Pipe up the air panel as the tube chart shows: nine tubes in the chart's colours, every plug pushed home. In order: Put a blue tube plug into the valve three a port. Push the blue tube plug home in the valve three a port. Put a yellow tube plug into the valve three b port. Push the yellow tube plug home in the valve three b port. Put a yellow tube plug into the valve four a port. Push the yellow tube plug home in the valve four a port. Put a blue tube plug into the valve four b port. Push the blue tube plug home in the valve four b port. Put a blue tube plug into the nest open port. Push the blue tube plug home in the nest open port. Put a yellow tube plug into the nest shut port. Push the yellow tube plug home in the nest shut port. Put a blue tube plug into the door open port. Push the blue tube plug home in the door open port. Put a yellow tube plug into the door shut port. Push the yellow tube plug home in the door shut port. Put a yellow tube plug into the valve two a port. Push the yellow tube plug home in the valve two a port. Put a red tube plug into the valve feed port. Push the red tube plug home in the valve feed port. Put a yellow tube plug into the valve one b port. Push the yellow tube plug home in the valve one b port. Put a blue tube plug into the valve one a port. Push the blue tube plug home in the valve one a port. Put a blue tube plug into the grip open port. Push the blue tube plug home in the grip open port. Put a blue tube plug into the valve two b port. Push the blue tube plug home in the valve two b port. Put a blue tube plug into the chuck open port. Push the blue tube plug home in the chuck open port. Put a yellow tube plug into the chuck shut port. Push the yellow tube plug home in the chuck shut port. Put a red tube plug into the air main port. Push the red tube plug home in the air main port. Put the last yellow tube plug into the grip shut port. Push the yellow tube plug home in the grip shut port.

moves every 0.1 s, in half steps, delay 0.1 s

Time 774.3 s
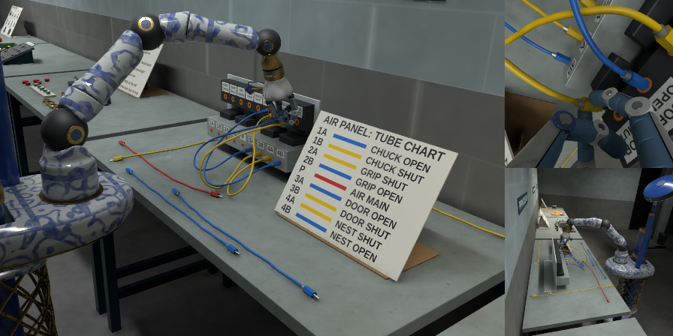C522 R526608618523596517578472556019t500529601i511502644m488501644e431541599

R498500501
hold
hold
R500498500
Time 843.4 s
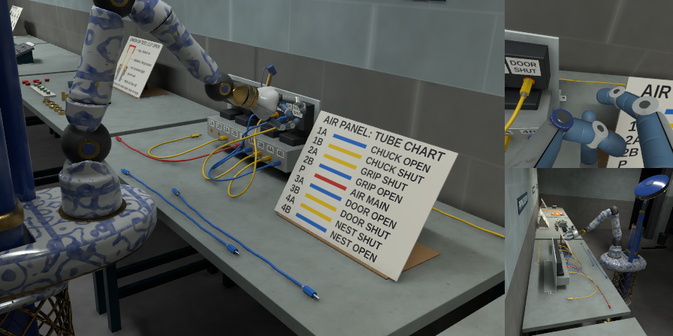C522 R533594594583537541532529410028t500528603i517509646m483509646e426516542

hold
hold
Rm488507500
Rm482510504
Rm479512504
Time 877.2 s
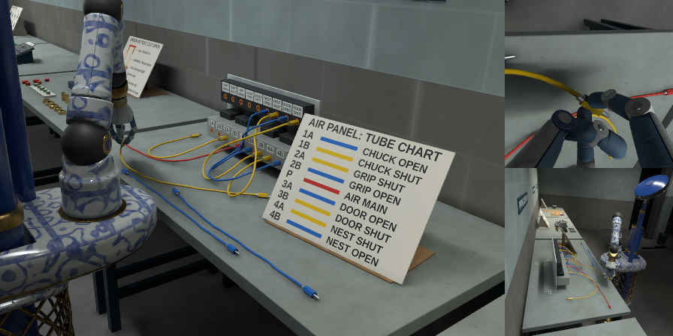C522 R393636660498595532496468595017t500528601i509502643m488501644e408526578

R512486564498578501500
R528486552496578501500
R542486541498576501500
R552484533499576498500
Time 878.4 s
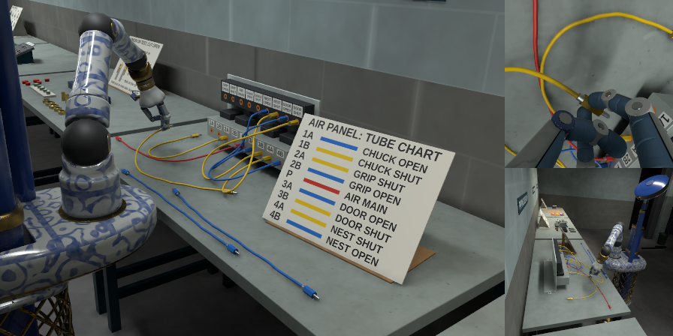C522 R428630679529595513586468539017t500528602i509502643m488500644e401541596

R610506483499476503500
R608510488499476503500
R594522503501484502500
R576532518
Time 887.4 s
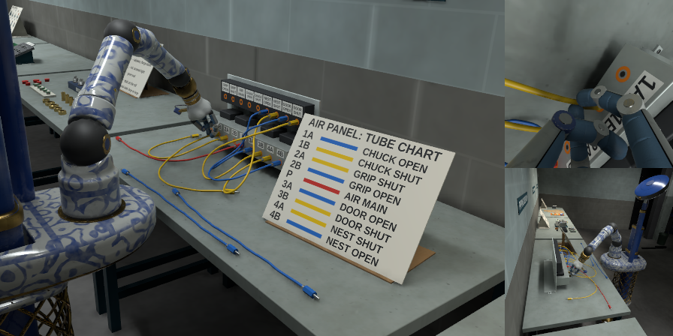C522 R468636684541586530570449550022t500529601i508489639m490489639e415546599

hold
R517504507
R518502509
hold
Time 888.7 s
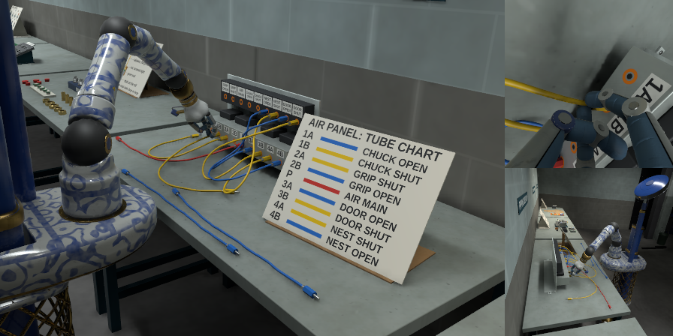C522 R466637682542586530570448550015t500529601i508499643m491499643e412544598

hold
Rt500500499i501503499m499503498
Ri509505499m491505499
Rm491505499
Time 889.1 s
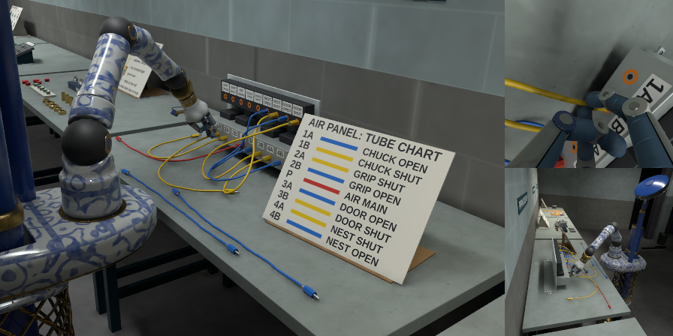C522 R466637682542586530570448550015t500529602i509500643m490500644e412544598

Ri509504499m491504499
Ri507506503m494505502
Rt500500501i502505504m499504503
Ri499503504m502503504
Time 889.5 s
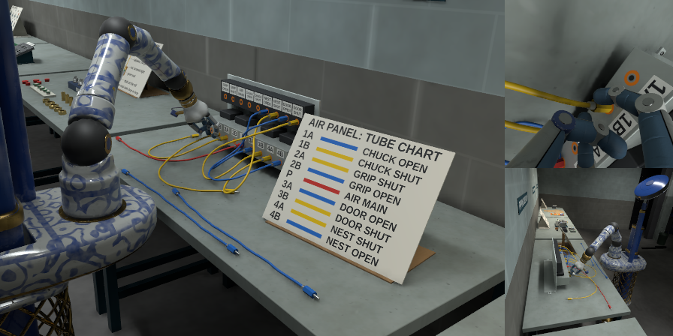C522 R465638682542586530570448550031t500529601i519507643m480506643e412544598

Ri497501502m504502502
Rm503501501
hold
hold
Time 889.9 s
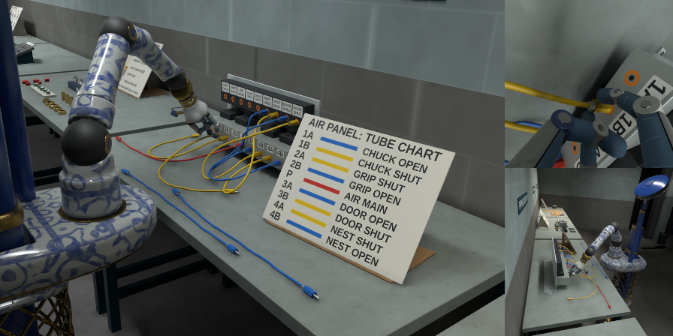C522 R465638682542586530570448550029t500529602i517509646m483509646e412544598

R497488497
R492476494
R481458488499498503500
R472444480496496506500
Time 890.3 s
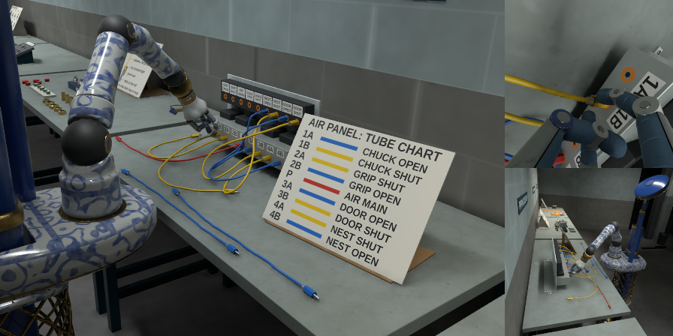C522 R464634681542586530570448550029t500529602i517509646m483509646e412542597

R466442476489490512500
R468452475485486518500
R477466483487486517500
R483478489491490511500
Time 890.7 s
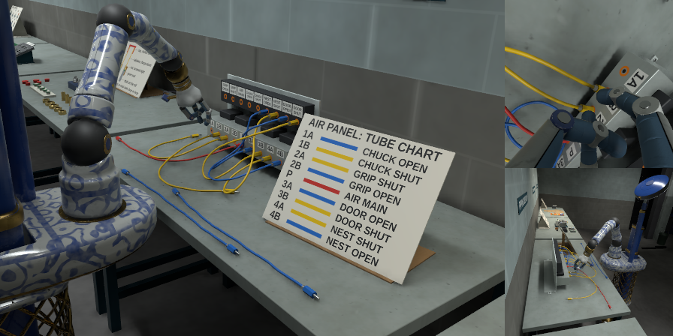C522 R457623676531591526569460560029t500529602i517509646m483509646e415534588

hold
hold
R500500500
hold
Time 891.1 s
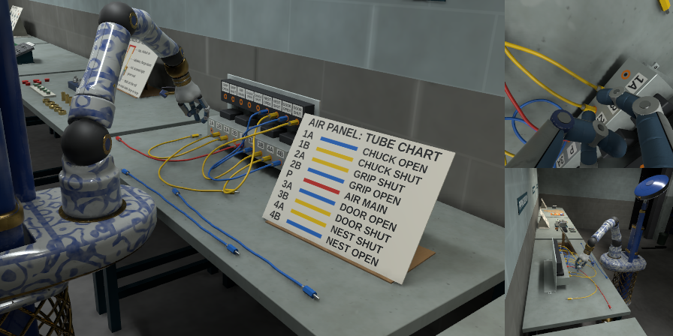C522 R456622675528593525569462562029t500529602i517509646m483509646e415534588

hold
B499503500
B498507500
B497513500
B497518500
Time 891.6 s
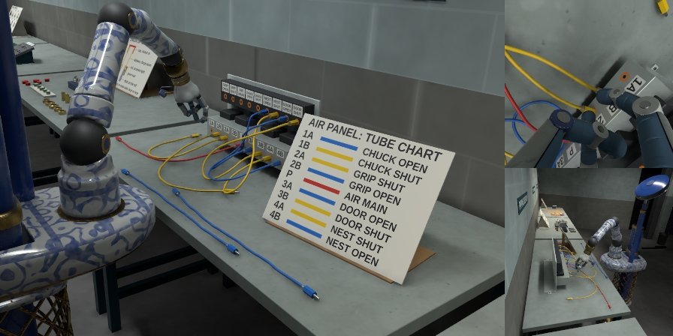C522 R454622677528593525569462562029t500529602i517509646m483509646e414534589

B496523499
B494528499
B493533500
B492536500
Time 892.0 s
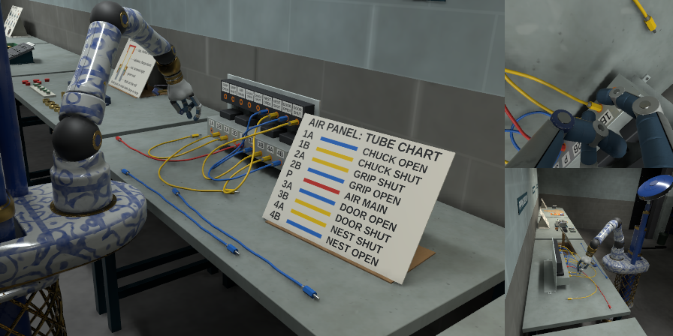C522 R447622684528593525569462562029t500529602i517509646m483509646e408534595

B492539500
B491542499
B491544499
B490546499
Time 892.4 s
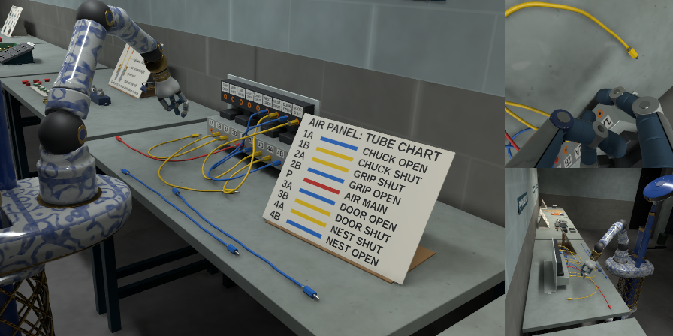C522 R434622695528593525569462562029t500529602i517509646m483509646e395534606

B490546500
B490546500
B491545500
B491544499
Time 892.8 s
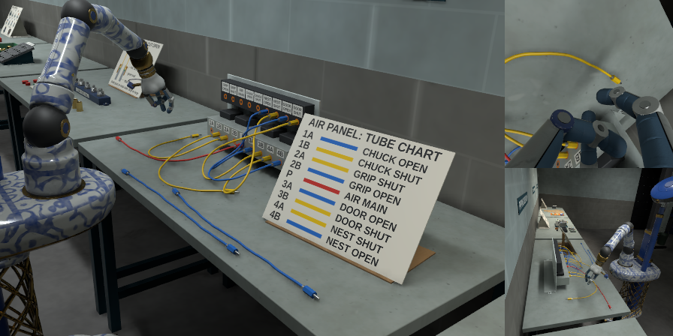C522 R418622710528593525569462562029t500529602i517509646m483509646e378534622

B491541499
B491539499
B492535500
B494532500
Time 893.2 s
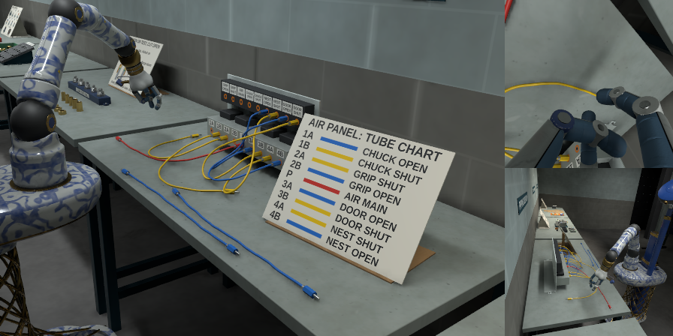C522 R406622721528593525569462561028t500528602i517509646m483509646e365534633

B495527500
B495522499
B496517500
B498512500
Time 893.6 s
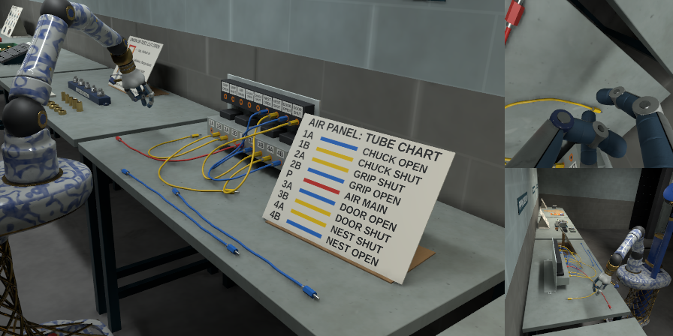C522 R399622727528593525569462561029t500529602i517509646m483509646e358534640

B499506500
hold
hold
hold
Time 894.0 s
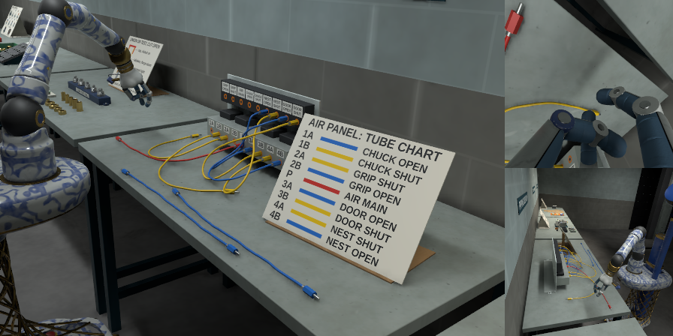C522 R398622728528593525569462561029t500529602i517509646m483509646e357534641

R501500497
R507500483500496500500
R513504464501490502500
R525506432501482504500
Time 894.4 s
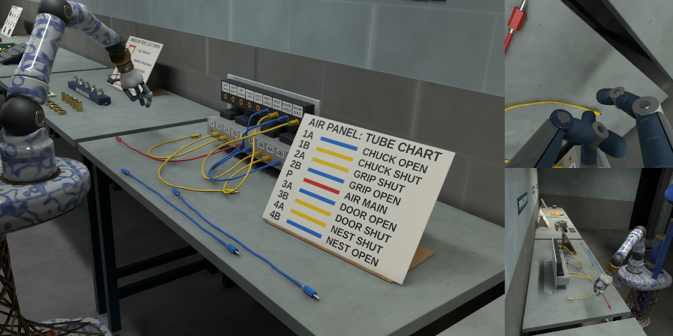C522 R398622726528593526568462563029t500529602i517509646m483509646e357533640

R535510405500474506500
R542512388500468506500
R544512383502468506500
R545512379502468506500
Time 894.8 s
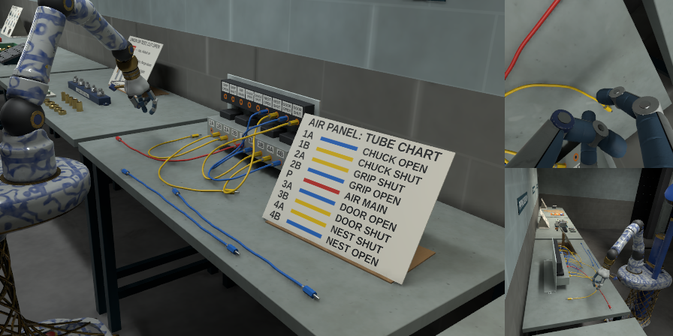C522 R406625707519593531556464575029t500529602i517509646m483509646e363525627

R545512379502466506500
R545514381503466503500
R545514381505468502500
R545514379506468504500
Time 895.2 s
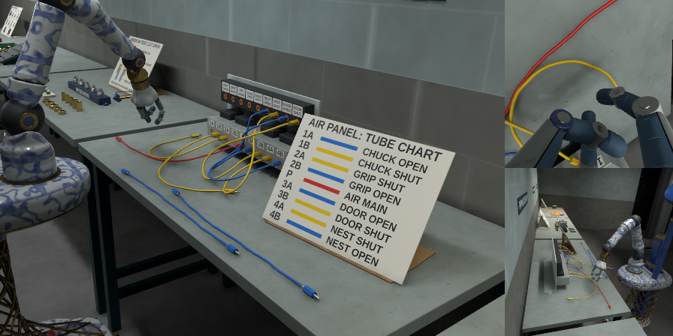C522 R415627682509592537537462585028t500529602i517509646m483509646e370520609

R545514379506466504500
R545514381507466502500
R543514381509466501500
R543516381509466501500e535510454
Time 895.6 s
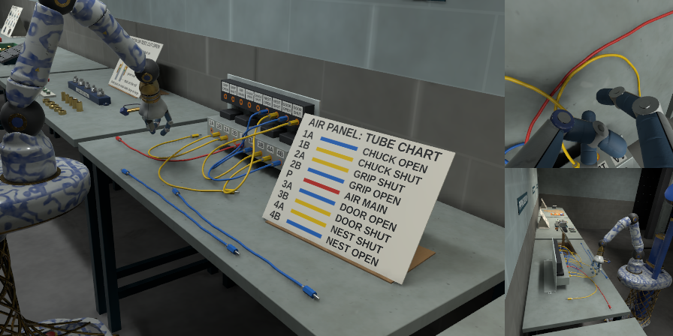C522 R424630657499590543518458589029t500529602i517509646m483509646e376519595

R545516381509468501500
R543516381511468501500
R543516381512466498500
R543516381514466497500
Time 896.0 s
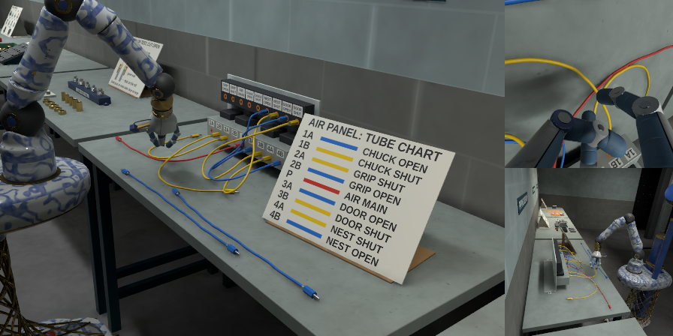C522 R434633630486586550494449586028t500528602i517509646m483509646e386524582

R544520383516464497500
R542528384514468497500
R542536388512474498500
R535538401512478498500
